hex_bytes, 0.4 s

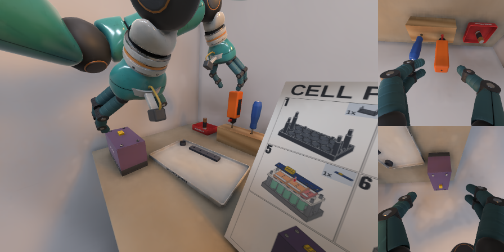R -132 81 281, -47 71 52, -75 0 -67, 97, tips 0 -58 146, 12 56 147, -12 56 147. L 147 14 482, 44 82 37, -65 1 76, 62, tips 0 40 145, 12 -39 146, -12 -39 146. Base. Head 33 20. Camera 267, 0 34 94, 100 0 0

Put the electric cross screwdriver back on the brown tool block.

7C47FB78580080080039480080080080080080080080080080080080080080080080F800800800800800800800800800800800800800800
